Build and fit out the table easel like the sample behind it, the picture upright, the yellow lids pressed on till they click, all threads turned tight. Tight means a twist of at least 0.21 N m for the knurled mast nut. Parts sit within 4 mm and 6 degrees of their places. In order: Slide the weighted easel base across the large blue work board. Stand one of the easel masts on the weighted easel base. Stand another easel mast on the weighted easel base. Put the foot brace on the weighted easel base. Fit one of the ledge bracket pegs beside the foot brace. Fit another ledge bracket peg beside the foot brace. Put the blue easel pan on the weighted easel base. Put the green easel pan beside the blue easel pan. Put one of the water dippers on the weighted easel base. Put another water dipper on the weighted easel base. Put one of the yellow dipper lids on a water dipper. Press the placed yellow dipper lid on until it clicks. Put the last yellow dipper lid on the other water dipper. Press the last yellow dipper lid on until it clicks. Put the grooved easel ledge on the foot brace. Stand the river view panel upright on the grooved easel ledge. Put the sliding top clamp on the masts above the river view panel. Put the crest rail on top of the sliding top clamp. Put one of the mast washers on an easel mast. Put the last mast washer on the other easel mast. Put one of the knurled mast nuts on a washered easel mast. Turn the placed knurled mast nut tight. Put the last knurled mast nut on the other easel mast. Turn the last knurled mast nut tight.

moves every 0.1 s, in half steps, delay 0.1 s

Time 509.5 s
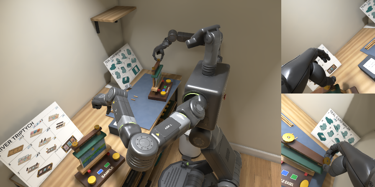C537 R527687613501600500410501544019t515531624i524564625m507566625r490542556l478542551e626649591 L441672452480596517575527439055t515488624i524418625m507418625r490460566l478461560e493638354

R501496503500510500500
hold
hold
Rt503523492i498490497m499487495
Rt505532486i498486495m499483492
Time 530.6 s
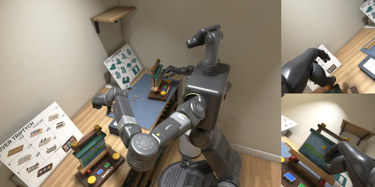C537 R537721602417556499444417499011t515534625i523560626m507560625r490540566l479539560e638717547 L441672451479596517575527439055t515488624i524418625m507418625r490460566l478461560e494638354

R498498499e510522507 L499498502e498522504
Re512522511 L499494502e498526504
Re512524513 Le498528504
Re512526513 Le498530504
R497498501e510522512 L497498501e497528505
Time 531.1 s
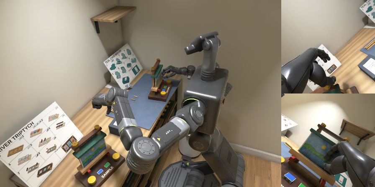C537 R537721602417556499444417499011t515534625i523560626m507560625r490540566l479539560e640722549 L441672452479596517575527439055t515488624i524418625m507418625r490460566l478461560e493644354

R499500502e507518508 L497502501e496524503
R499500502e506514505 Le498516504
Re503508504
hold
hold
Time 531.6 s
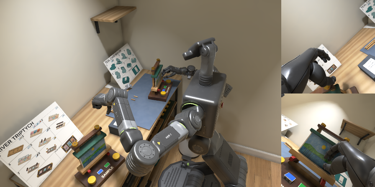C537 R537721602417556499444417499011t515534625i523560626m507560625r490540566l479539560e642726551 L441672452479596517575527439055t515488624i524418625m507418625r490460566l478461560e493649355

hold
hold
hold
R493502501e503498504
R488504501500502500500e505492507
R488502501e506490510
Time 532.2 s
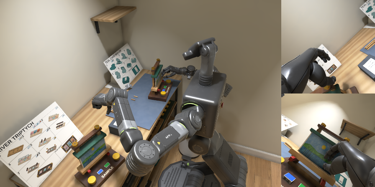C537 R536721602417556499444417499011t515534625i523560626m507560625r490540566l479539560e642726551 L441672452479596517575527439055t515488624i524418625m507418625r490460566l478461560e493649355

R490500502e505488512
R492500503e504488513
R492500503e503488511
R494500504e503488511
R495500502e504488509
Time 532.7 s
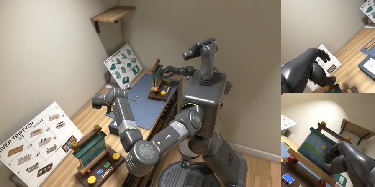C537 R534721603417556500444417500011t515534625i523560626m507560625r490540566l479539560e643723554 L441672452479596517575527439055t515488624i524418625m507418625r490460566l478461560e493649355

R495500502
hold
Rm500501500
R497500501
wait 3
R495500502
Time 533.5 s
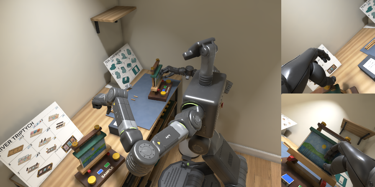C537 R534721603417556500444417500012t515534625i523560626m507560625r490540566l479539560e643722555 L441672452479596517575527439055t515488624i524418625m507418625r490460566l478461560e493649355

R490500502
R489500503e489506503
R488500505m499501501e484514501
R488500505498498499500m499502501e482516500
R488502505e487512500
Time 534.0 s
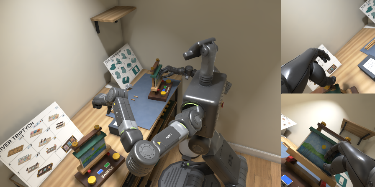C537 R532721604417556500444417499011t515534625i523560626m506559625r490540566l479539560e642723555 L441672451479596517575527439055t515488624i524418625m507418625r490460566l478461560e493649355

R495502502m500502501e498502499
R500502500m500504502e507494499
R503502499e513488502
R503500499e513488502
R504500497m501503501e509492500
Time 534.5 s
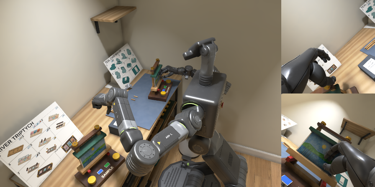C537 R532721604417556499444417500012t515534625i523560626m506560625r490540566l479539560e641723556 L441672452479596517575527439055t515488624i523418625m507418625r490460566l478461560e493649355

Re505496498
R503500499m501500500
R503500499m500499500
R503500499
R501500498
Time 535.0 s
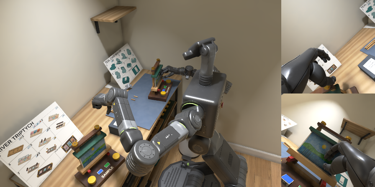C537 R533721603417556499444417500012t515534625i523560626m507561626r490540566l479539560e642722555 L441672452479596517575527439055t515488624i524418625m507418625r490460566l478461560e493649355

R503500499
R503498499
R504498497
R505498498
R511500497
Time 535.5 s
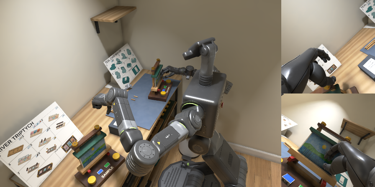C537 R534721603417556499444417500012t515534625i523560626m506561626r490540566l479539560e643722555 L441672452479596517575527439055t515488624i524418625m507418625r490460566l478461560e493649355

R513500496
R509500496
hold
hold
hold
R519494494t500495500i500505500m500504500
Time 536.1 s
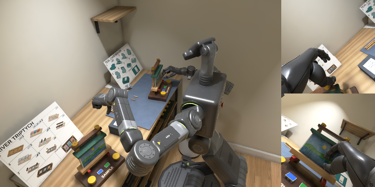C537 R537721602417556499444417500012t515534625i523560626m506561626r490540566l479539560e645722553 L441672452479596517575527439055t515488624i524418625m507418625r490460566l478461560e493649355

R541484485t500489500i500510500m500510500
R564470476t500485500i500515500m500514500
R575458471t500483500i500517500m500517500
R580448471t500485500i500514500m500514500
R577442472500500500500m500509499
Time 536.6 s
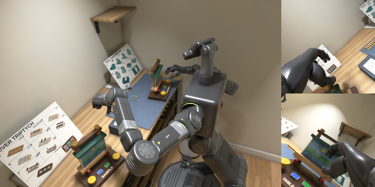C537 R548716598417556499444417500042t515519625i524576626m506576626r490540566l479539560e652720545 L441672452479596517575527439055t515488624i524418625m507418625r490460566l478461560e493649355

R566444475
R557450480e536472465
R544460484e534464477
R531470489e531464484
R516482495e518476491
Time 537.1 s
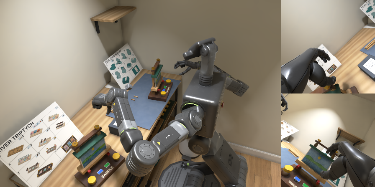C537 R565703592417556500444417500060t515509625i524584626m506585625r490540566l479539560e662712535 L441672452480596517575527439055t515488624i524418625m507418625r490460566l478461560e493649355

Re506490496
hold
R497500501
hold
hold
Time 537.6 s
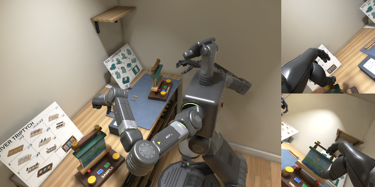C537 R567701591417556499444417500060t515509625i524584626m506585625r490540566l479539560e665709534 L441672452479596517575527439055t515488624i524418625m507418625r490460566l478461560e493648355

hold
hold
hold
hold
hold
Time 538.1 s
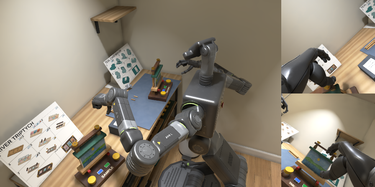C537 R567701591417556499444417500060t515509625i524584626m506585625r490540566l479539560e665709534 L441672452479596517575527439055t515488624i524418625m507418625r490460566l478461560e493649355

done
